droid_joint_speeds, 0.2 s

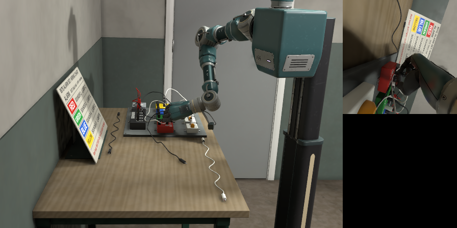R joints 41 75 -114 122 -42 -82 65, 342 -374 50, 39 -77 -51, 90 44 3, 0, tips 17 36 106, 18 57 108, 7 45 64, -10 43 57, -22 41 52. Torso joints 809. Base. Camera 774 1261 591, -26 -92 -29, -97 26 3

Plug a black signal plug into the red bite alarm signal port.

[-0.04, -0.05, -0.01, -0.06, -0.02, -0.02, 0.04, 1.00, 0.000, 0.000, 0.000, 0.000, 0.000, 0.000, 0.000, 0.000, -0.006, 0.000, 0.000, 0.000, -0.002, 0.000, -0.005, 0.000, 0.000, 0.000, 0.00]
